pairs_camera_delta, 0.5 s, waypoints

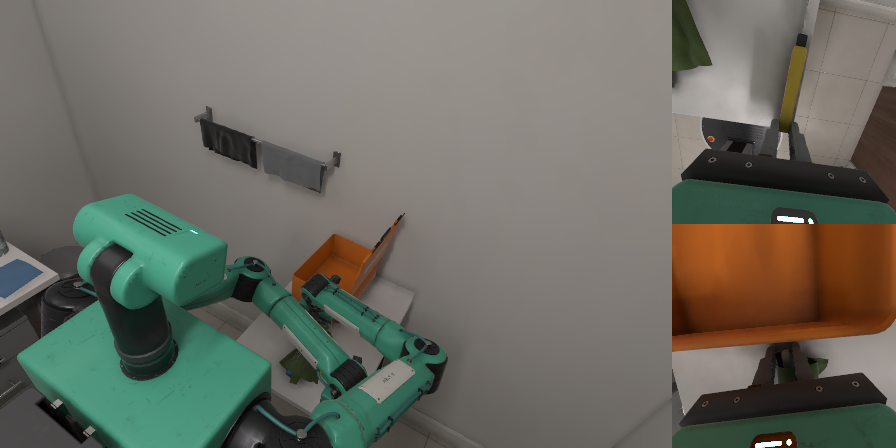R -54 319 1294, 1 63 77, 89 34 -29, 24. L 13 514 1037, -7 75 65, 87 37 -33, 15. Base. Camera 1063, 10 -79 -61

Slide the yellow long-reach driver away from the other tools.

R: position x=+0 y=-1 z=+0 rotation rx=-0.3 ry=+0.6 rz=+0.0 grip=-6 | L: position x=+0 y=+6 z=+7 rotation rx=+0.2 ry=-0.2 rz=-0.5 grip=-6 | base forward=+0 left=+0 turn_left=+0.0
